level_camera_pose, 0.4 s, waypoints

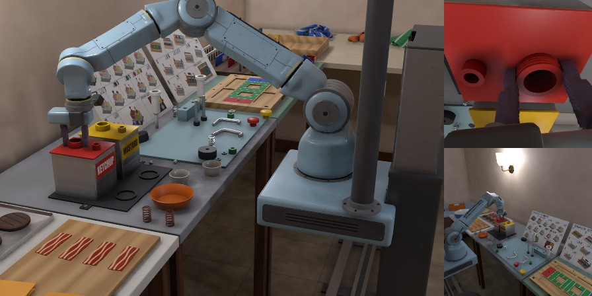R -357 558 1408, 0 100 1, -100 0 8, 39. Base. Camera 688, 0 38 93, 100 1 0
R411639602500600501400500508039 B500500500

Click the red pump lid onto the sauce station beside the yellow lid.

R412635603499600501400499509051
